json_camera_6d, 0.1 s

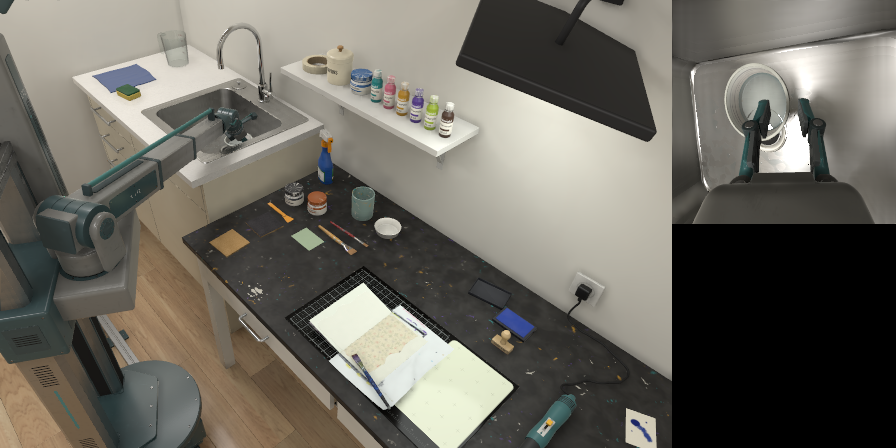R -399 -360 2214, 11 25 96, 64 72 -27, 36. Base. Camera 1222, 2 -76 -66
{"arm": {"position": [-0.399, -0.360, 2.214], "rotation": [0.758, -0.648, 0.081, 0.643, 0.719, -0.265], "gripper": 0.036}, "base": [0.000, 0.000, 0.000]}

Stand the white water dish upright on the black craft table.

{"arm": {"position": [-0.397, -0.351, 2.237], "rotation": [0.757, -0.648, 0.081, 0.643, 0.718, -0.265], "gripper": 0.036}, "base": [0.000, 0.000, 0.000]}
